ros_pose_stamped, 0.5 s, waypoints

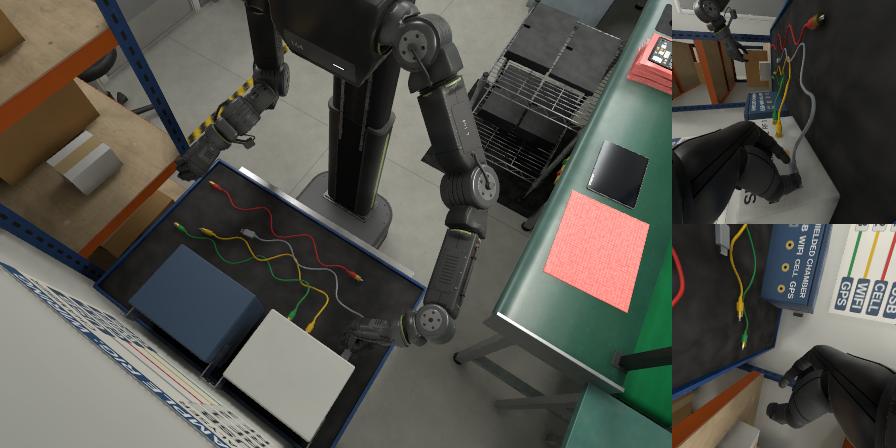R 472 -158 134, 35 -74 -57, 91 42 0, 13, tips 13 22 105, 13 57 106, 5 37 63, -8 34 56, -18 33 50. L 584 408 64, 75 -9 -66, 3 99 -11, 8, tips 16 -26 104, 13 -57 107, 5 -38 52, -8 -37 47, -19 -35 43. Base. Camera 717 435 958, -37 -23 -90, -57 82 3
right_pose: {position: {x: 0.4722, y: -0.1582, z: 0.1340}, orientation: {x: 0.478, y: 0.748, z: -0.248, w: 0.390}}
right_gripper: {position: 0.0126}
right_thumb: {thumb_x: 0.0128, thumb_y: 0.0216, thumb_z: 0.1047}
right_index: {index_x: 0.0125, index_y: 0.0569, index_z: 0.1057}
right_middle: {middle_x: 0.0052, middle_y: 0.0367, middle_z: 0.0626}
right_ring: {ring_x: -0.0084, ring_y: 0.0341, ring_z: 0.0556}
right_little: {little_x: -0.0181, little_y: 0.0328, little_z: 0.0503}
left_pose: {position: {x: 0.5844, y: 0.4075, z: 0.0637}, orientation: {x: -0.009, y: 0.911, z: -0.055, w: 0.410}}
left_gripper: {position: 0.0085}
left_thumb: {thumb_x: 0.0160, thumb_y: -0.0265, thumb_z: 0.1038}
left_index: {index_x: 0.0135, index_y: -0.0571, index_z: 0.1068}
left_middle: {middle_x: 0.0051, middle_y: -0.0380, middle_z: 0.0523}
left_ring: {ring_x: -0.0082, ring_y: -0.0366, ring_z: 0.0467}
left_little: {little_x: -0.0185, little_y: -0.0355, little_z: 0.0426}
base: {forward: 0.0000, left: 0.0000, turn_left: 0.000}

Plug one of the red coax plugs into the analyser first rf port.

right_pose: {position: {x: 0.4714, y: -0.1582, z: 0.1344}, orientation: {x: 0.478, y: 0.747, z: -0.248, w: 0.390}}
right_thumb: {thumb_x: 0.0129, thumb_y: 0.0217, thumb_z: 0.1047}
right_index: {index_x: 0.0121, index_y: 0.0573, index_z: 0.1055}
right_middle: {middle_x: 0.0058, middle_y: 0.0367, middle_z: 0.0627}
right_ring: {ring_x: -0.0084, ring_y: 0.0342, ring_z: 0.0555}
right_little: {little_x: -0.0182, little_y: 0.0323, little_z: 0.0496}
left_pose: {position: {x: 0.5439, y: 0.3992, z: 0.0917}, orientation: {x: -0.112, y: 0.946, z: -0.005, w: 0.304}}
left_gripper: {position: 0.0157}
left_thumb: {thumb_x: 0.0126, thumb_y: -0.0198, thumb_z: 0.1049}
left_index: {index_x: 0.0128, index_y: -0.0596, index_z: 0.1050}
left_middle: {middle_x: 0.0051, middle_y: -0.0366, middle_z: 0.0608}
left_ring: {ring_x: -0.0081, ring_y: -0.0349, ring_z: 0.0520}
left_little: {little_x: -0.0173, little_y: -0.0333, little_z: 0.0493}
base: {forward: -0.0003, left: 0.0000, turn_left: 0.000}
